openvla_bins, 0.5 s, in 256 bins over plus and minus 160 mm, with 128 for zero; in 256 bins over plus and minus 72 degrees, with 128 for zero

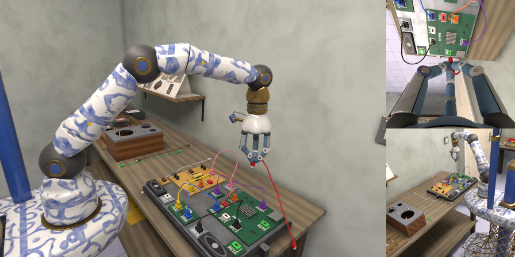R 197 93 702, 3 95 30, 98 -10 19, 2, tips 0 -8 147, 8 6 147, -7 4 146. Base. Camera 588, 2 -94 -33

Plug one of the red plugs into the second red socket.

80 183 177 128 128 128 0 128 128 128 128 128 128 128 128 128 128 128 128
